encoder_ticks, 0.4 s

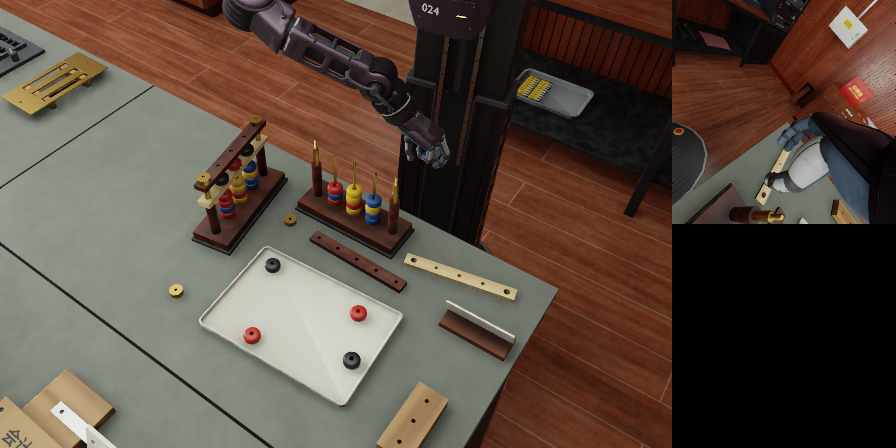R joints 88 28 -120 126 64 -30 9, 297 46 216, 0 0 -100, -15 99 0, 38, tips 13 14 105, 20 65 106, 6 65 106, -8 33 56, -18 33 50. Torso joints 820. Base. Camera 1189 307 1061, -59 -30 -75, -45 89 -1
3048,2363,683,3484,2771,1709,2146,38,13,14,105,20,65,106,6,65,106,-8,33,56,-18,33,50,820,0,0,2048

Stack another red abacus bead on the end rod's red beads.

3048,2365,682,3484,2771,1710,2144,38,13,15,105,20,65,106,5,65,106,-8,33,56,-18,33,50,820,9,114,1938
